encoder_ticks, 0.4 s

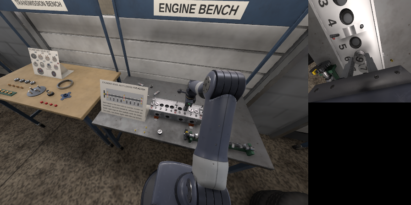R joints -6 50 73 0 57 -84, 584 52 130, 0 0 -100, 100 -1 0, 34. Torso joints 574. Base. Head 14 48. Camera 18 173 777, 64 16 -75, 25 -97 0
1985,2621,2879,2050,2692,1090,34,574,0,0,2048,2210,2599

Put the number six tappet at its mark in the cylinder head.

1985,2629,2881,2050,2681,1090,0,574,0,0,2048,2210,2599
